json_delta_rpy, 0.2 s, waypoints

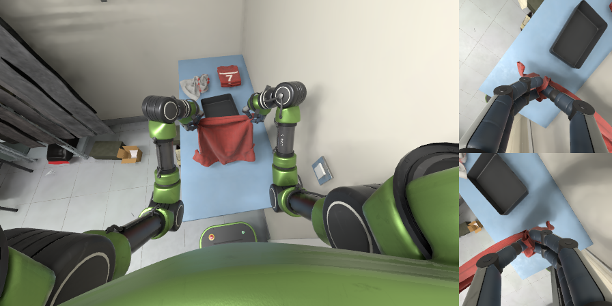R 553 -182 1252, 26 -1 -97, -47 -87 -12, 0, tips 0 -15 143, 12 -2 144, -12 -2 145. L 554 80 1252, 25 1 -97, 56 -82 14, 0, tips 0 16 143, 12 3 143, -12 2 145. Base. Head -8 62. Camera 105 -10 1822, 46 -7 -89, -14 -99 0

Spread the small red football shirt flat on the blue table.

{"right": {"position": {"x": -2.9, "y": -0.1, "z": 1.4}, "rotation": {"roll": 0.0, "pitch": -0.2, "yaw": 0.0}, "thumb": {"thumb_x": 0.0, "thumb_y": 24.2, "thumb_z": -12.3}, "index": {"index_x": 0.0, "index_y": -16.2, "index_z": -9.5}, "middle": {"middle_x": 0.0, "middle_y": -18.9, "middle_z": -11.3}}, "left": {"position": {"x": -2.9, "y": 0.0, "z": 1.3}, "rotation": {"roll": 0.0, "pitch": -0.2, "yaw": 0.0}, "thumb": {"thumb_x": 0.0, "thumb_y": -25.5, "thumb_z": -13.4}, "index": {"index_x": 0.0, "index_y": 16.0, "index_z": -10.1}, "middle": {"middle_x": 0.0, "middle_y": 19.4, "middle_z": -12.5}}, "base": {"forward": -27.9, "left": 0.0, "turn_left": 0.0}}
